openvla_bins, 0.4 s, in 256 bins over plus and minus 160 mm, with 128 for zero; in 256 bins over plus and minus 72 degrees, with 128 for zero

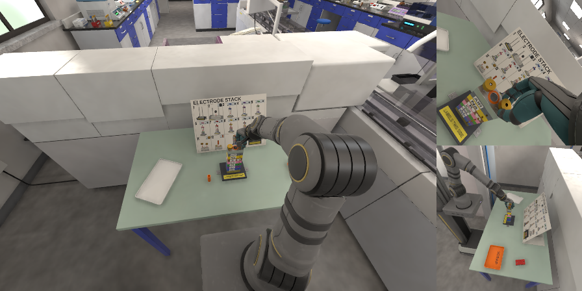R 103 -3 749, 1 68 74, -32 -70 64, 17, tips 13 24 104, 20 54 105, 6 54 105. Base. Head -8 48. Camera 761, 0 -67 -74

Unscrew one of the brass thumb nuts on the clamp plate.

127 127 127 129 73 68 7 128 129 128 128 127 127 128 128 128 128 128 128 128 128
